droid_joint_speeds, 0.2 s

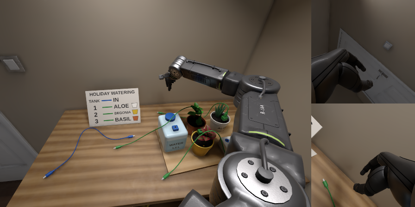R joints 85 82 -86 82 60 -55 43, 534 -600 219, 6 -9 -99, 83 -55 10, 14, tips 13 21 105, 13 58 106, 5 37 62, -9 34 55, -18 32 50. L joints -1 19 -1 132 10 -34 3, 532 211 251, 85 -4 -53, -52 20 -83, 14, tips 13 -21 105, 13 -58 105, 6 -37 62, -8 -33 55, -18 -34 49. Torso joints 800. Base. Head -46 37. Camera 113 -64 624, 55 -57 -61, -72 -70 0

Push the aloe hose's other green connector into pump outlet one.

[-0.21, -0.35, -0.17, -0.42, -0.06, 0.10, 0.81, 0.83, 0.000, 0.000, 0.000, 0.000, 0.000, 0.000, 0.000, 0.000, 0.000, 0.000, 0.000, 0.000, 0.000, 0.000, 0.000, 0.00, 0.00, 0.00, 0.00, 0.00, 0.00, 0.00, 0.82, 0.000, 0.000, 0.000, 0.000, 0.000, 0.000, 0.000, 0.000, 0.000, 0.000, 0.000, 0.000, 0.000, 0.000, 0.000, 0.000, 0.000, 0.000, 0.00, 0.00, 0.00]
